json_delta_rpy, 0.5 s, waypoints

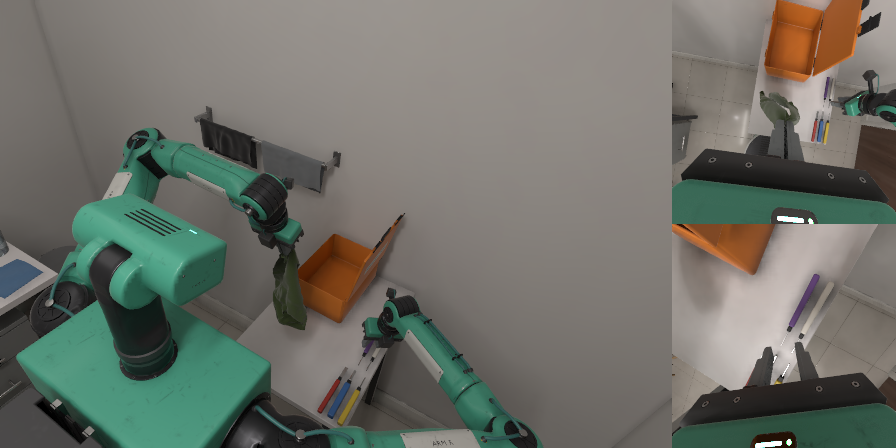R 567 -204 101, 8 27 -96, 61 -78 -17, 32. L 455 34 423, 37 1 -93, 2 -100 0, 2. Base. Camera -135 -372 1063, 72 34 -61, 49 -86 10

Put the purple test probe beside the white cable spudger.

{"right": {"position": {"x": -18.9, "y": 2.5, "z": 15.2}, "rotation": {"roll": 7.5, "pitch": -8.3, "yaw": 13.9}, "grip": 0.36}, "left": {"position": {"x": 0.1, "y": 0.2, "z": 0.0}, "grip": 0.00}, "base": {"forward": 0.0, "left": -0.2, "turn_left": 0.0}}
